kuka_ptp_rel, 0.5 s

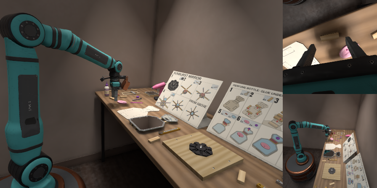R joints -20 -1 113 0 68 36, 594 191 65, 0 0 -100, 27 96 0, 80. Base. Camera 68 -783 408, 60 76 -27, 79 -61 6

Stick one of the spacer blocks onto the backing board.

PTP_REL {A1 0.01, A2 0.66, A3 1.90, A4 0.00, A5 -2.56, A6 -0.02}
